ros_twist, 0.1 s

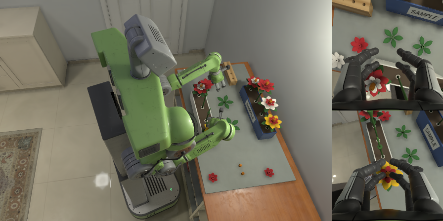R 404 -53 237, 31 54 -78, 87 -50 0, 8, tips 18 -11 147, 18 13 147, -18 11 147, -18 -13 147. L 566 184 215, 34 -1 -94, -4 -100 0, 40, tips 18 28 147, 18 -28 147, -18 -28 147, -18 28 147. Base. Camera -101 -500 1314, 22 48 -85, 92 -39 2

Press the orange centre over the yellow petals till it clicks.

right_twist: {linear: {x: 0.000, y: 0.001, z: -0.016}, angular: {x: 0.00, y: 0.00, z: 0.00}}
right_gripper: {position: 0.000}
right_thumb: {thumb_x: 0.000, thumb_y: 0.015, thumb_z: 0.000}
right_index: {index_x: 0.000, index_y: -0.014, index_z: 0.000}
right_middle: {middle_x: 0.000, middle_y: -0.017, middle_z: 0.000}
right_ring: {ring_x: 0.000, ring_y: 0.014, ring_z: 0.000}
left_twist: {linear: {x: 0.000, y: 0.000, z: 0.000}, angular: {x: 0.00, y: 0.00, z: 0.00}}
left_gripper: {position: 0.039}
left_thumb: {thumb_x: 0.000, thumb_y: 0.000, thumb_z: 0.000}
left_index: {index_x: 0.000, index_y: 0.000, index_z: 0.000}
left_middle: {middle_x: 0.000, middle_y: 0.000, middle_z: 0.000}
left_ring: {ring_x: 0.000, ring_y: 0.000, ring_z: 0.000}
cmd_vel: {linear: {x: 0.000, y: 0.000}, angular: {z: 0.00}}
